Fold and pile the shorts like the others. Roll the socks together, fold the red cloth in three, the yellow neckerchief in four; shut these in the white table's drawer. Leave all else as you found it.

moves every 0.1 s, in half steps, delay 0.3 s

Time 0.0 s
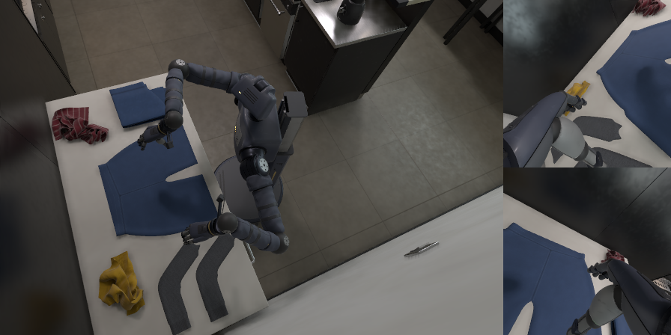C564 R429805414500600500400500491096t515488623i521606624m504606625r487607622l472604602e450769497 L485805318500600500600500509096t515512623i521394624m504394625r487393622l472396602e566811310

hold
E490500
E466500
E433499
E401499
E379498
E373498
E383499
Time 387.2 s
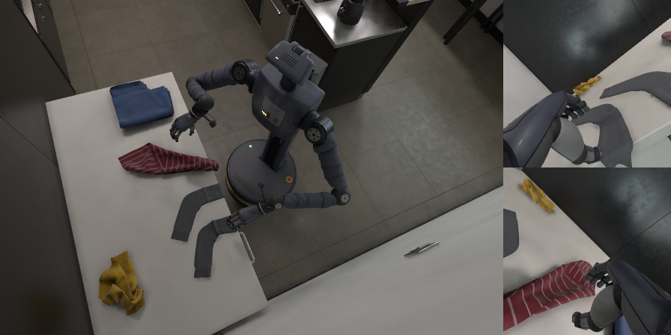C564 R456820439484599493417483446061t515509624i521585626m504585625r487586622l472588609e463821519 L524844343453586480579551534067t515494624i521412626m504412625r488412622l473410609e644816367

L526512511490500525500
L527520508489500526500
L525524510488500525500
L524528508488500525500l500498499
L521532508489498526500
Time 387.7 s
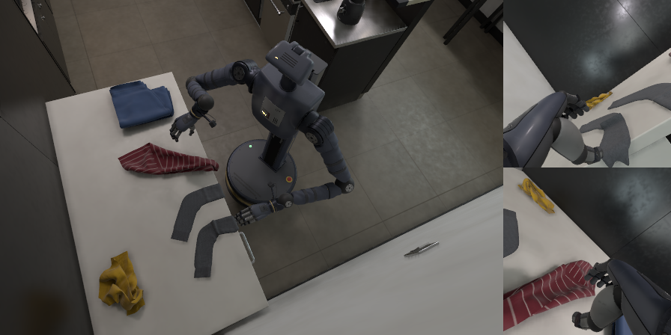C564 R456820439484599494417483446061t515509624i521585626m504585625r487586622l472588609e463821519 L533845346432567472562574526068t515495624i521412626m504412625r487411622l473411609e657828390

L521538508490498525500
L519542509490500525500
L518546508489500526500i500499500
L515550508487500528500
L511548506489500526500
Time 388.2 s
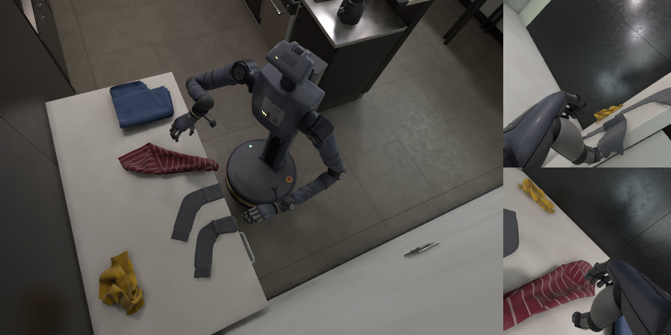C564 R456820439484598494417483446061t515509624i521585626m504585625r487586622l472588609e463821519 L538854349418546466543589518068t515495624i521412626m504411625r487411622l474412609e652840412

L508542503491500522500
L507534502494500517500
L506526503495500513500
L503518503497502508500
hold
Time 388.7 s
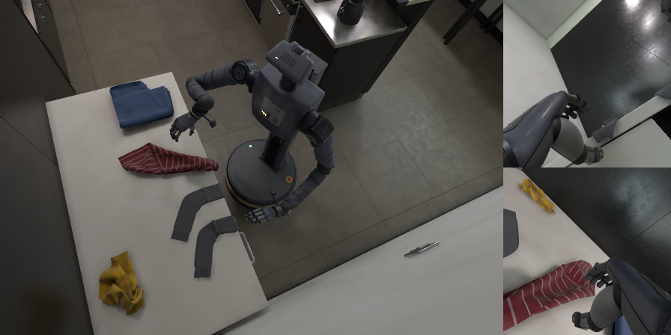C564 R456820439484598494417483446061t515509624i521585626m504585625r487586622l472588609e463821519 L541865350411524462522597510069t515495624i521411626m504411625r487411622l474412609e641847419

L500502500500500500500
hold
hold
L494500497
L487500495l499497499
L480500494
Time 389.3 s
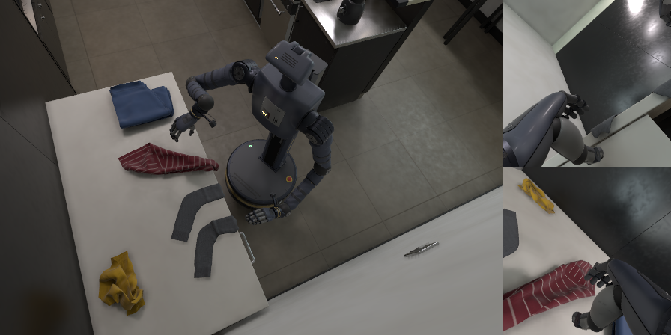C564 R456820439484598494417483446061t515509624i521585626m504585625r487586622l472588609e463821519 L542867350410520462519598508069t515495624i521411626m504411625r487411622l474412609e639848419

L473500492499500501500i500501500
L466500490
L459500488500500503500t500499500i500499500r500501500l499498499
L459502488i500501500m500501500
L459502488499500501500i500499500m499500500
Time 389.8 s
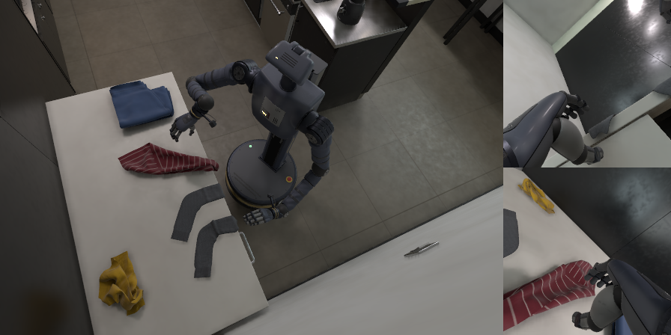C564 R456820439484598494417483446061t515509624i521585626m504585625r487586622l472588609e463821519 L538867349410520462519598508069t515495624i521411626m504411625r487411622l473412609e636849417

L464502490499500501500t500494500i500503500m500502500
L471500492t500499500i500501500m500501500l499497499
L478500493
L485500495t499500500i500502500m500502500r500503500l499499499
L492498497t500494500
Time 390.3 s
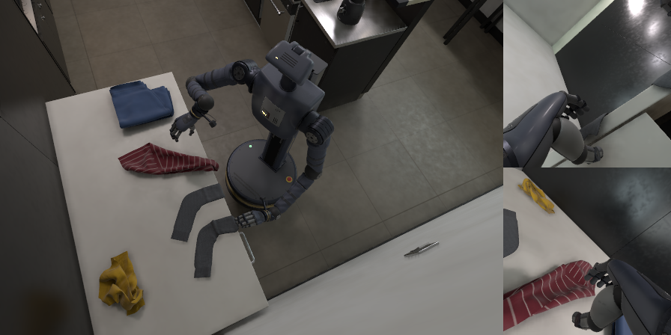C564 R456820439484598494417483446061t515509624i521585626m504585625r487586622l472588609e463821519 L526867346409518462516598507064t515492624i521412626m504412625r487412622l473413610e625851412

L499494499t500497500i500502500m500503500
L501492501t501493500i500503500r500503500l499500499
L503492500499500501500t501481498i500510499m500506499r500505500l499502499
L501494499t502468493i500517498m500510498r500506500l499503499
L500494500t503465490i499520497m500512498r500507500l499505498
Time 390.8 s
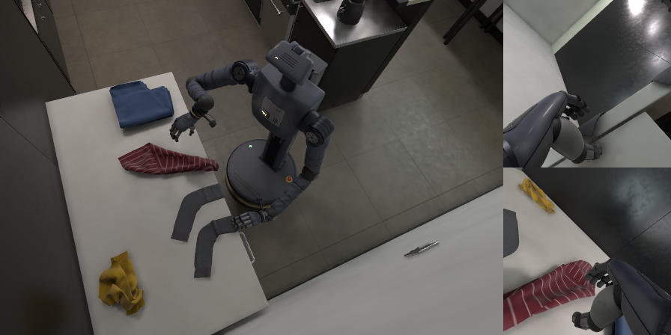C564 R456820439484598494417483446061t515509624i521585626m504585625r487586622l472588609e463821519 L524867345409518462517598507060t515490624i521415626m504415625r488414622l473416610e623851412

L500486500t502474493i500512498m500509499r500508500l500506499
L500480500t499505501i500493502m500500502r500503500l500500499
L494480500m500497502l500499500
L494484500t498506501i500493501m500499501r500501500l500502500
L496494498t499500501r500502500l500503500
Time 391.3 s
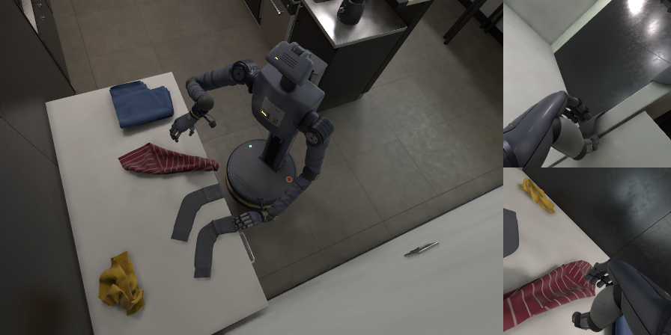C564 R456820438484599494418483446061t515509624i521585626m504585625r487586622l472588609e463821519 L525867345410519462517598507027t516473623i520436623m504428623r488423622l473422609e624851412

L497498497t500495500i500504500m500504500r500504500l500504500
L497496497t500492499i500502500m500501500r500506500l500505500
Lt501480496i500507499m500503499
L497494497t502466491i500514497m500506498r500504500l500504500
L499492499t503462488i500515496m500508498
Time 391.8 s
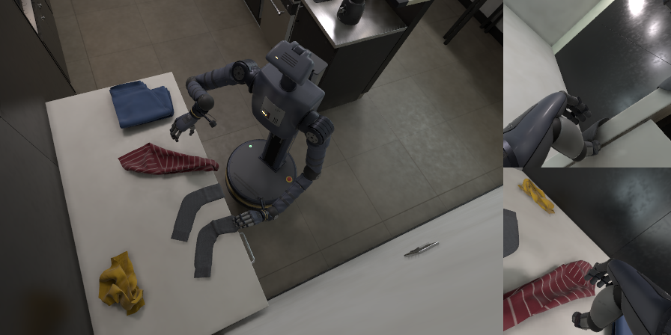C564 R456820439484598494418483446061t515509624i521585626m504585625r487586622l472588609e463821519 L525864345409518462517598507042t515484625i521427625m504427625r488427622l473425609e625851412

L497486500t504457484i500514495m500509497r500502500l500503500
L497480500498500504500t504459484i499509497m500507498r500504500l500504500
L497476500t504455480i499509497m500507498r500505500l500505500
L497474500t505454479i499509497m500506499r500505500l500505500
Lt505452478i500510496m500506499r500505500l500505500
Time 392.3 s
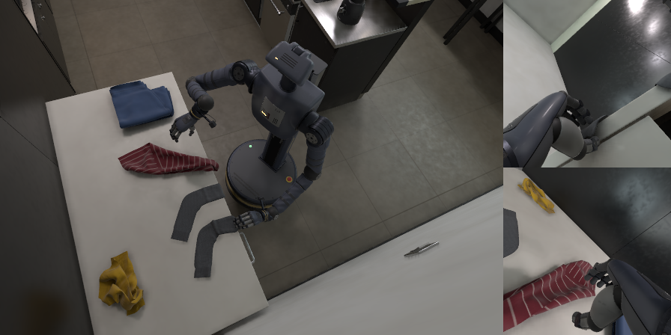C564 R456820438484599494417483446061t515509624i521585626m504585625r487586622l472588609e463821519 L525866345410520462518598508020t516477624i521446620m504438622r488433622l473431609e626851413

L499474501t505451478i500510497m500505500r500504500l500504500
L499476501t505450477i500511496m500504500r500504500l500504500
L500480500t506449476i500512496m500504500r500504500l500504500
Lt506447475i500513495m500504499r500504500l500504500
Lm500505499r500504500l500504500
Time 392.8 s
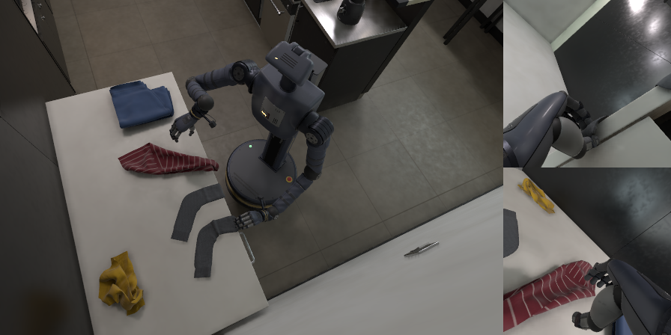C564 R456820438484599494417483446061t515509624i521585626m504585625r487586622l472588609e463821519 L525865345410520462518598509015t516477625i520448621m504446621r488440622l473438609e626851413

Lt505445475i499514494l500503500
Lt506445474m501505499r500503500l500503500
Lt506444473i499515493m501506498r500503500l500503500
L496484501t505442472r500503500l500503500
Li497514493
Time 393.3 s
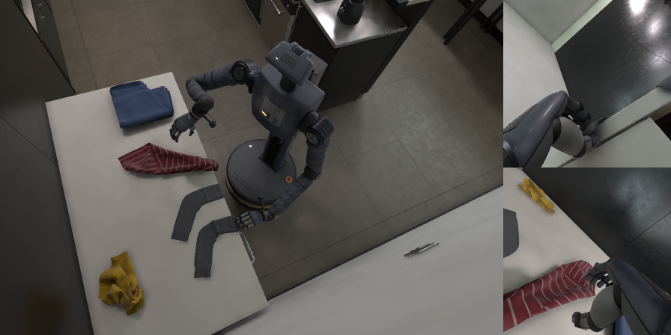C564 R456820438484599494417483446061t515509624i521585626m504585625r487586622l472588609e463821519 L525865345409519462517598508013t516478626i522451622m504449622r488446622l473444609e626851413

Li499515493m500506498
Li500515493r500501499l500501500
Lt506441472r500502499
Lt505440471i498515492m500506497l500502500
Li499515492
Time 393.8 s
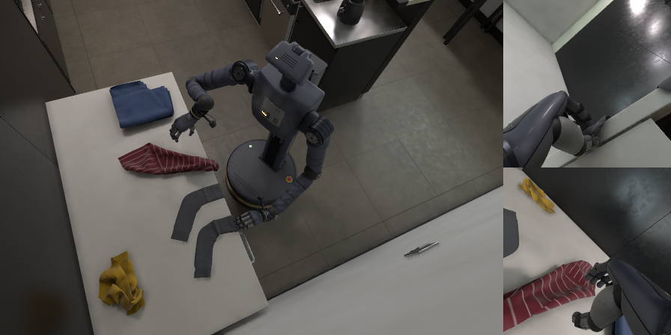C564 R456820438484599494417483446061t515509624i521585626m504585625r487586622l472588609e463821519 L525864345409519462517598508013t516479626i520452622m505450622r488449622l473447609e626851413

Lt506451473m501505498r500501500
Lt506455475i498518491
hold
hold
hold
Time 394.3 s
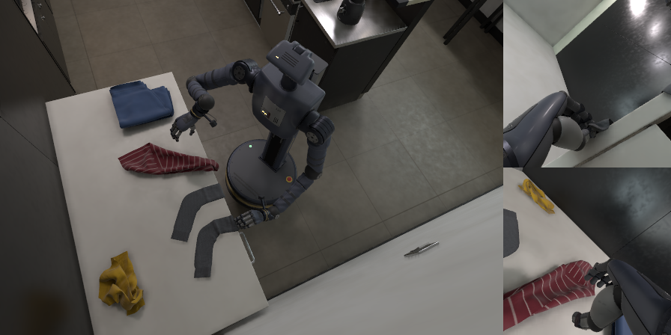C564 R457820439484598493418483446061t515509624i521585626m504585625r487586622l472588609e463821519 L526862345409517462516599507000t515463624i521450624m504453621r487451621l473449609e627850413

Lt506455474i498522489m499508497r500502500l500502500
hold
Li498523489
Lt506454473i498524488m502507497
hold
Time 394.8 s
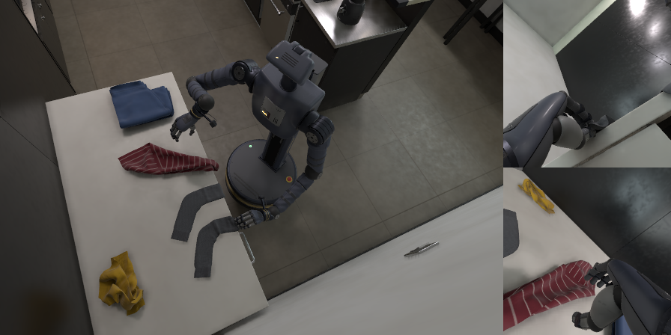C564 R457820439484598494418483446061t515509624i521585626m504585625r487586622l472588609e463821519 L526862345409517462516598507000t515462625i521449624m504452622r487452621l473450609e627850413

L492504497i498525487
L496512498t507454473m502508496
L497514500
L499512501
L500508503
hold
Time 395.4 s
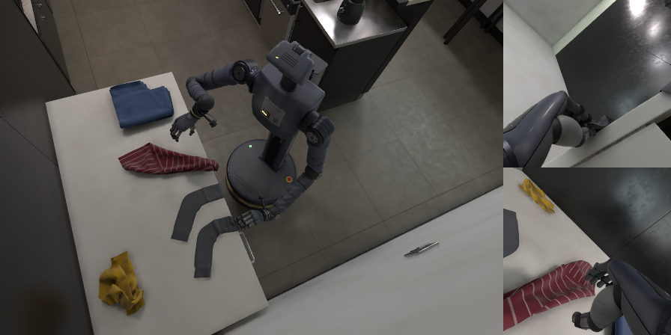C564 R456820439484598493418483446061t515509624i521585626m504585625r487586622l472588609e463821519 L526863345409517462516599507000t515460625i521448626m504453624r487453621l473451609e627850413

hold
hold
hold
hold
L500494500
L500482500
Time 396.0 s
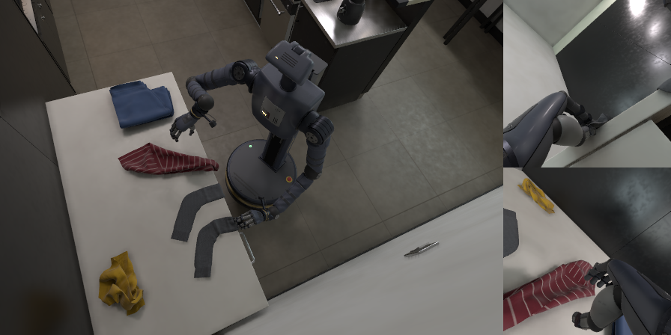C564 R456820439484598494417483446061t515509624i521585626m504585625r487586622l472588609e463821519 L526864346409517462516599507000t517460625i521447626m507452625r487453621l473451609e626851413

L500468497
L500458497
L497448497
L493440493501500499500
L489436485504500496500
L485436481509500495500
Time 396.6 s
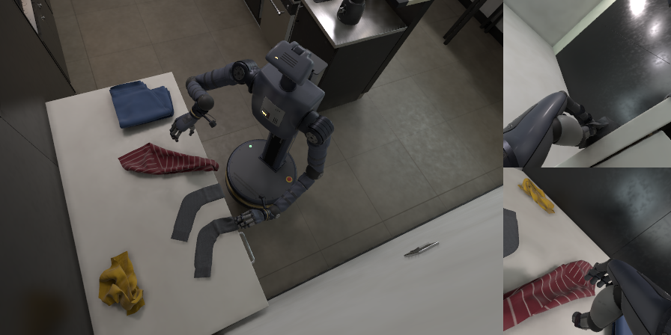C564 R456820439484598494417483446061t515509624i521585626m504585625r487586622l472588609e463821519 L526858345409518462516598507000t517460625i521447626m507452625r487453621l473451609e629850413

L481438477512500492500
L478438474513500491500
L479440471513500491500
L477440469513500491500
L476442471512500492500
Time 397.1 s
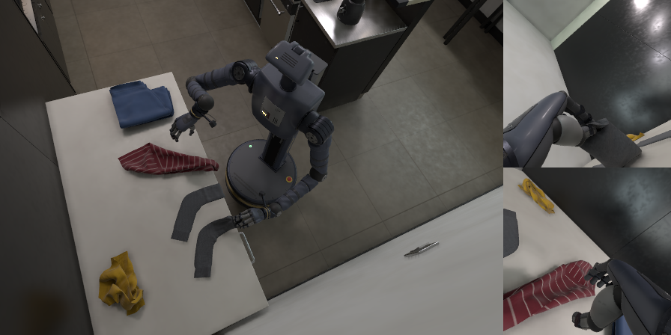C564 R456820439484598494417483446061t515509624i521585626m504585625r487586622l472588609e463821519 L523842341410524463520597513000t517460625i521447626m507452625r487453621l473451609e633848408

L478446474509500492500
L488466484
hold
hold
hold
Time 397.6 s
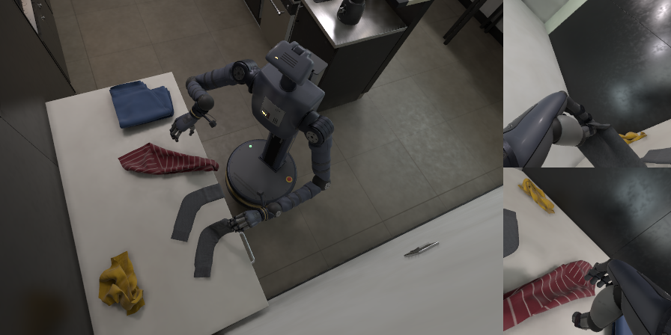C564 R456820439484598494417483446061t515509624i521585626m504585625r487586622l472588609e463821519 L517827334413535466529593523000t517460625i521447626m507452625r487453621l473451609e634843394

hold
hold
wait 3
L496492496501500499500
L492484488504500499500
L489474483506500497500
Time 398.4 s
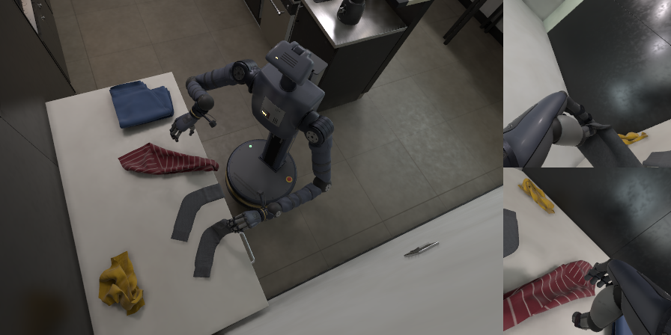C564 R456820439484598494417483446061t515509624i521585626m504585625r487586622l472588609e463821519 L516826333413536466529593523000t517460625i521447626m507452625r487453621l473451609e634842392

L485468478506500495500
L483456472506500495500
L480450469506500495500
L477446466507500493500
L476446468507500493500
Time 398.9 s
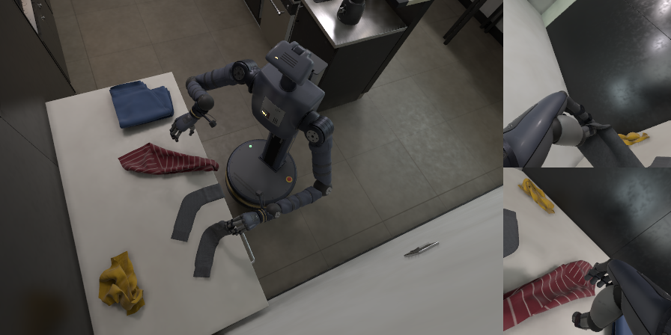C564 R456820439484598494417483446061t515509624i521585626m504585625r487586622l472588609e463821519 L513820329414540468532591527000t517460625i521447626m507452625r487453621l473451609e633839386

L477446469509500495500
L476448471509500495500
L474448472506500495500
L473446473506500495500
L473446473506500495500e479442454
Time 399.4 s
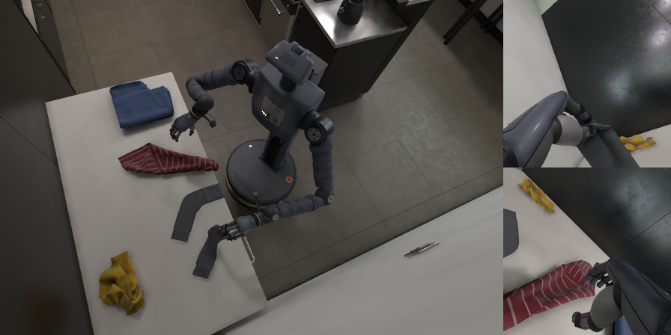C564 R456820439484598494417483446061t515509624i521585626m504585625r487586622l472588609e463821519 L507805320416547472537587534000t517460625i521447626m508452625r487453621l473451609e628824367

L474446475504498496500e476440457
L471446478504498496500e473444462
L470444479504500496500
L470440479507500496500
L470436479507500496500
